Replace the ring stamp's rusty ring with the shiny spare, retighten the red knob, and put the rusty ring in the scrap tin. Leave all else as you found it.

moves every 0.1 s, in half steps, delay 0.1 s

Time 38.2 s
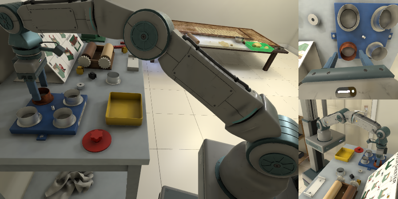C538 R423602372500600500515500401068e507534348

R500520500
R500510500
hold
hold
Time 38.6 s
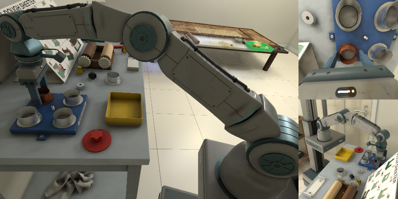C538 R422606372500600500515500401068e507535349

R500498500500500500460
R500500500500500500460
R500500500500500500460
R500500500500500500490
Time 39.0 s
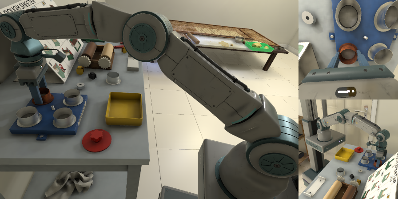C538 R422605372500600500515500401052e507535349

R500500500500500500490
R500500500500500500490
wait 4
R501486501
R501468501
R501448501
R503440500
R516442510
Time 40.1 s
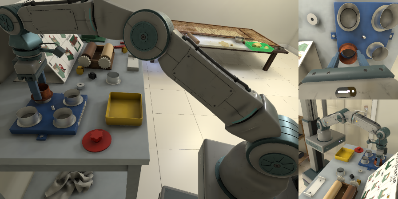C538 R423600373500600500515500401052e507534348

R536450521
R566470542500502500500
R590488557500504500500
R603498566500504500500
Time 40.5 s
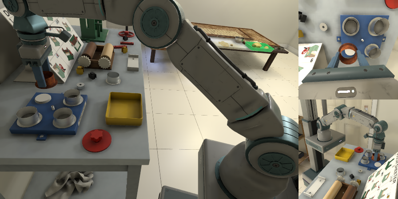C538 R430590377500600500515500401052e514525350

R606500566500504500500
R604502565500504500500
R600506564500504500500
R577528550
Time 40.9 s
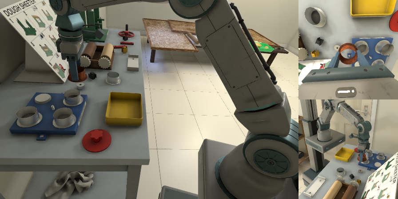C538 R451590390500600500512500401052e530510354

R551556533
R524576515
R507578504
R500564500
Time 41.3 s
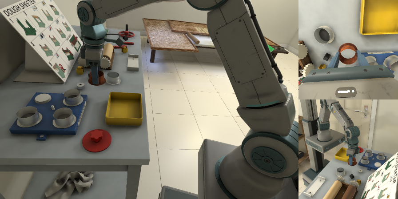C538 R464600398500600499511500401052e536508358

R497544500
R500528500
R500518500
R500512500500502500500
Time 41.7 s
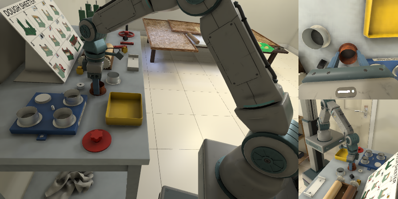C538 R464610398500600500511500401053e533511360

hold
hold
R501512499500500500516
hold
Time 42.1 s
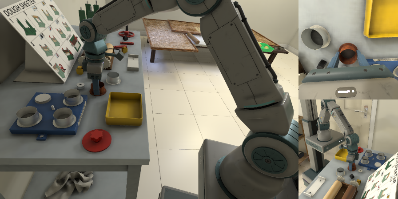C538 R464610398499600500510500401052e533511359

R500510500
hold
R500496500
R500482500
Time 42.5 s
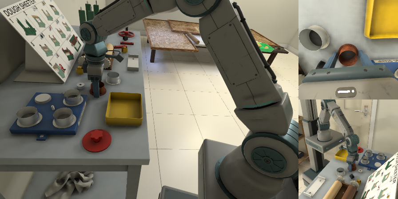C538 R464612398500600500510500401068e533512360

R500460500
R500428500
R504406504
R516402527500506500500
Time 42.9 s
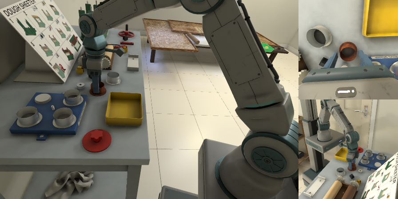C538 R464604398499600500510500401068e535509358

R530418555500512500504
R546452584499518499500e527502529
R554488597499522499500
R544530579500518500500
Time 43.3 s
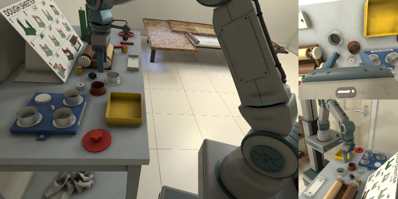C538 R469587408499600500503500400072e540506359

R525554546500510500500
R509550517
R503532506
R500514500
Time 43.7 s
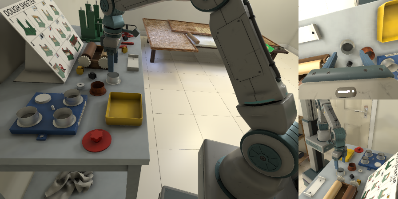C538 R476595419500600499494499400072e541510365

hold
R500502500
hold
hold
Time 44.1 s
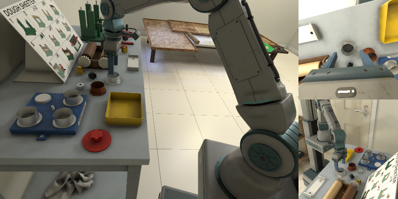C538 R476597419500600500494500400072e541510366

hold
R500512500
R500524500
R499542501
R499548501
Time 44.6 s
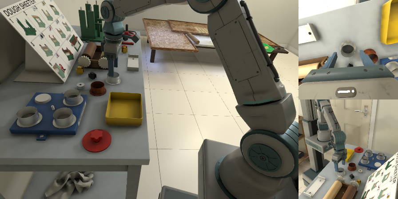C538 R476601419500600500494500400072e540511366

R499546501
R500536500
R500522500
R500512500
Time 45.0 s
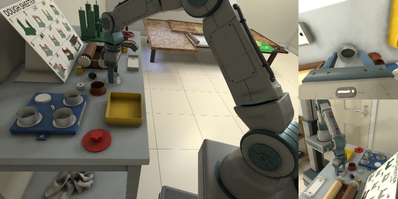C538 R476609419500600500494500400072e538514368

hold
hold
R500500500500500500460
R500500500500500500460
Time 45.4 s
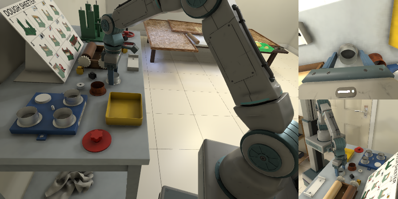C538 R476610419500600500494500400068e538514368

R500500500500500500460
R500500500500500500490
R500500500500500500490
R500500500500500500490
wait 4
R501484499
R501464499
R500430500
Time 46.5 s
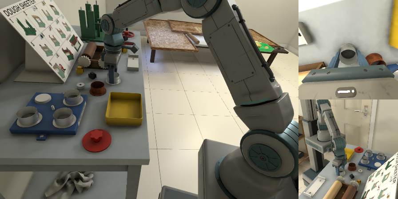C538 R476610419500600500494500400052e538514368

R497408497
R477406478
R453422457
R427456435
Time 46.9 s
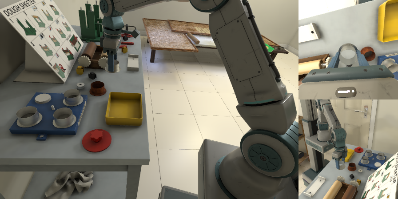C538 R475593418499600500494500400052e541509364

R414482422
R407498415
R405500414
R405500414
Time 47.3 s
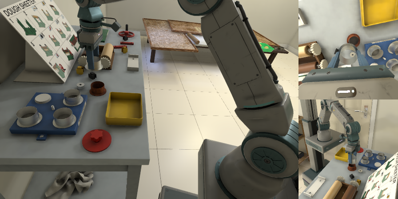C538 R457587403500600500494500400052e532512358

R405500414
R405500414
R407502418
R416516426
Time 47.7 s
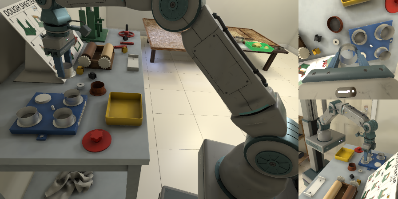C538 R437587385500600500494500400052e519520352

R431532439
R458552462
R483564486
R499552499
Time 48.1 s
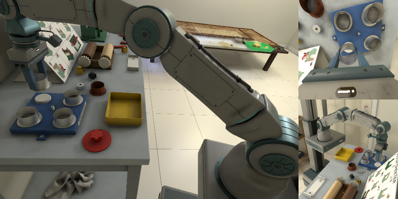C538 R423593372500600500495500400052e507532346

R500526500
R500508500500502500500
R500504500
hold
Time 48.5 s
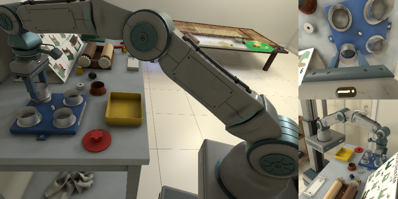C538 R422601372500600500494500400052e507533347

hold
R503510503
R503518503
R503520503
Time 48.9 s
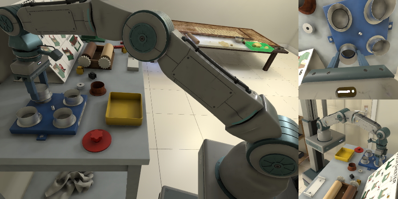C538 R423602372500600500494500400052e507534347

R501516501
R501516499
R500514500
R500508500
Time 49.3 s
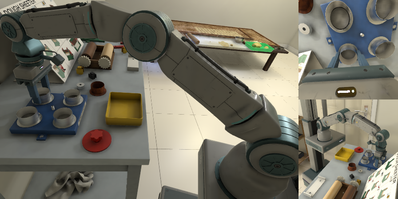C538 R423605373500600500493500400052e507534347

hold
hold
R500508500500500500516
hold
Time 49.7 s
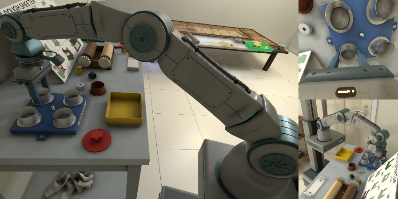C538 R423606373500600500494500400057e507534347

hold
hold
R500490500
R500474500
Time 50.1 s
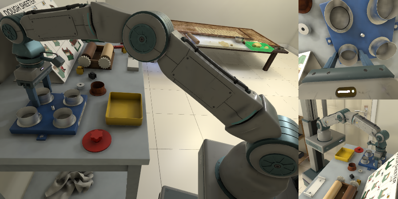C538 R423606373500600500493500400068e507534347

R506446497500496500500
R515418490500492500500
R538420475500484500486
R566452455500472500500
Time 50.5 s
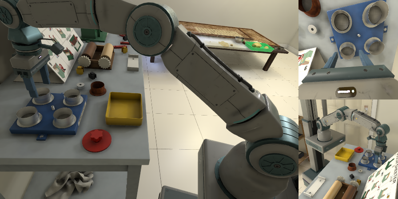C538 R425594371500600500497500400067e509530346

R588484441500462500500
R604496431500456500500e593398482
R611498426500452500500
R615500425500450500500
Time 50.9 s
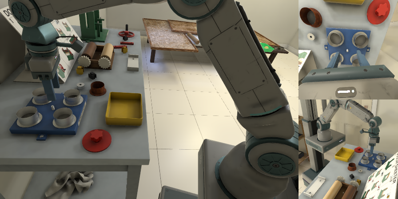C538 R443590359499600500525500403054e525509342

R615502425501450499500
R615502425500452497500
R608508429500454497500
R583528447500464497500
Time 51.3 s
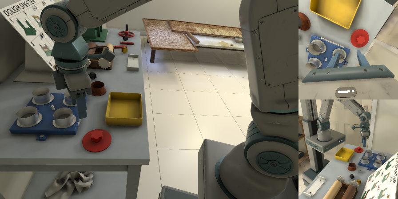C538 R466590343499600500557501418054e544494335

R553544465499478499500
R524542484499490499500
R508526494
R500514500
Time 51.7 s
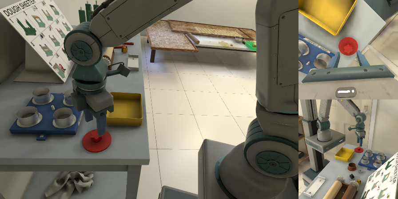C538 R476597336500600500568500427054e551491331

hold
hold
hold
R500504500
R500516500
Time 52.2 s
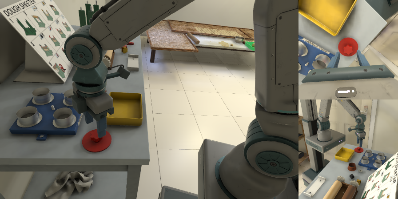C538 R476599336500600500568500427054e550491332

R500532500500498500500
R500544500
R500546500
R500534500
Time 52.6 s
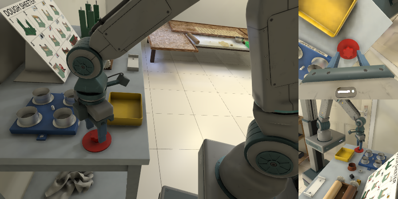C538 R476606336500600500569500427054e547493333

R499518501
R500506500
hold
hold
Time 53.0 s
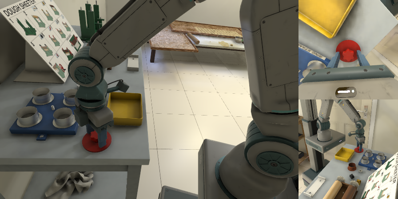C538 R476609336500600500569500427054e544494334

R500500500500500500460
R500500500500500500460
R500500500500500500460
R500500500500500500490
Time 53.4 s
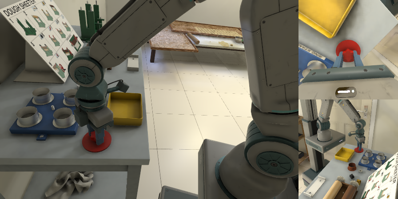C538 R476609336500600500569500427030e544494334

R500500500500500500490
R500500500500500500490
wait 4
R501486501500490500500
R501470501500478500500
R501442501500460500500
R497420500500442500500
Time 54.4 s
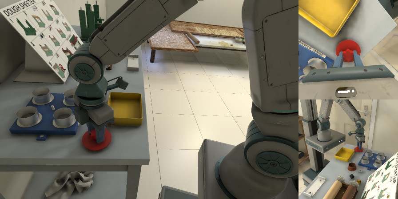C538 R476607337500600500574500433030e546493334

R487408507500424500500
R472416517500410500500
R445446533500398500500
R421478546500392500500
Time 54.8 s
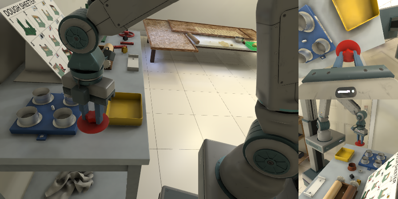C538 R473589338500600500597500478030e552491334

R409496554500390500500
R406500554501390501500e432562573
R407498555500390503500e432570570
R409502556500390503500
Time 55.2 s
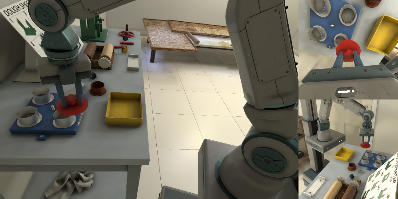C538 R456586348501600500585499553030e540500347

R414512551500398503500
R427524543501414501500
R455546526501446501500
R482558510
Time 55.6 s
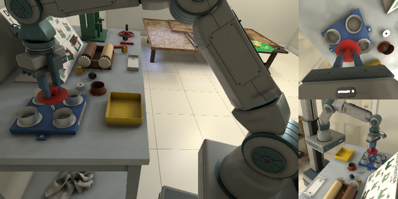C538 R439589359500600500529500596030e526516358

R497544500500494500500
R500524500
R500510500500500500500
R501504499
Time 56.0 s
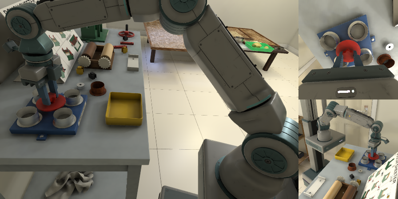C538 R436598361501600500519500598030e523521360

hold
hold
hold
R499508501
R499516501
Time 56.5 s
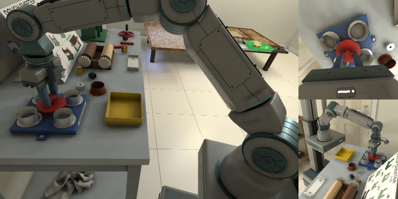C538 R436599361500600500519500598030e523521360

R499520501
R500518500
R500516500
R501514501
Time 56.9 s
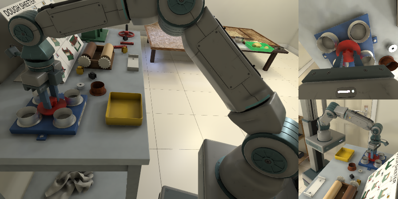C538 R436602361500600500519500598030e522522360

R500508500
hold
hold
R500508500499534501500
R500508500499572501500
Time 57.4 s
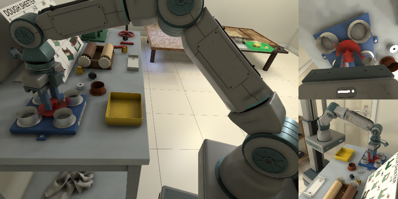C538 R436603361500600500519500598030e522523361

R500508500500600500500
R500508500499616499500
R500508500499624499500
R501508501499626499500
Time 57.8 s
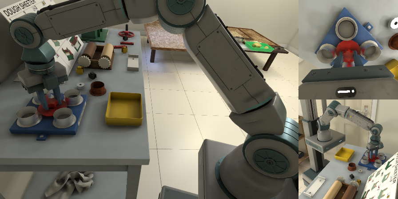C538 R436603361500600500574500567030e521520356

R501508501499624499500
R501508504499626499500
R503508503497626500500
R503508503497626500500
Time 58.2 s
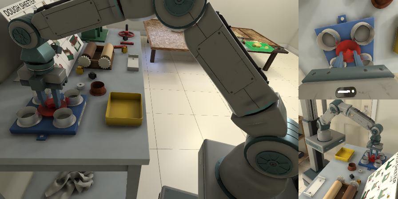C538 R436603361500600501599501485030e520517350

R504508504497626497500
R504508504497626497500
R506508503497626497500
R506508503497626497500
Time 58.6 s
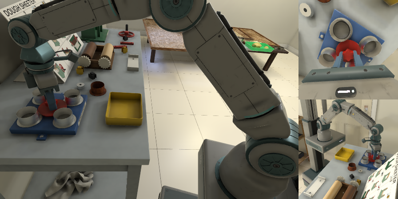C538 R436603361499600501551501414030e518516343

R506508503497624497500
R504508501497624497500
R506508500497626497500
R504508499497626497500
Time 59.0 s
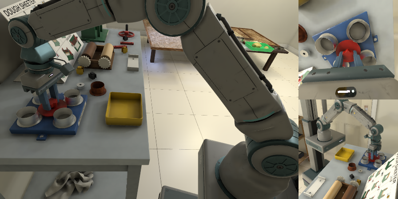C538 R435603361499600501466501406030e516515337

R504508499496626499500
R504508499496626499500
R504508499496626499500
R503508500496624499500
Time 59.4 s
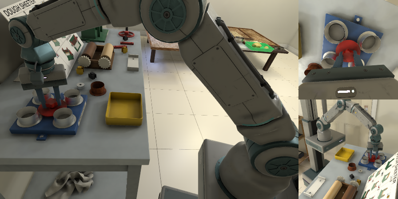C538 R436603361499600501405500468030e515516331

R501508499496624499500
R501508499496626499500
R500508500497626497500
R500508500497626497500
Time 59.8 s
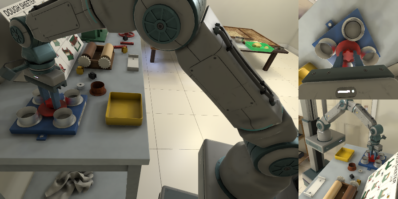C538 R436603361499600501415499553030e513517325

R499508501497626497500
R497508500497622497500
R497508500499610499500
R497508503499592499500
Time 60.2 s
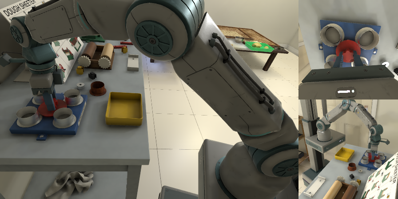C538 R436603361500600501487499599030e510519320

R497508503499556499500
R497508503499522499500
hold
hold
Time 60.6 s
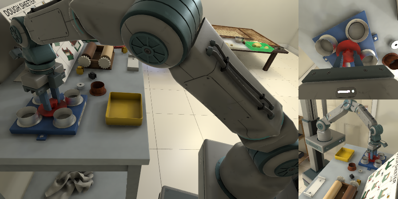C538 R436603361499600501529499596030e509520317

R497508506499500499522
hold
hold
R500500497
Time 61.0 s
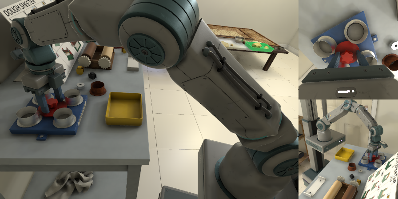C538 R436604362500600500529500596052e509521317

R501498496499480501500
R500498497499442501500
R500498500501406501500
R500498500501386501500
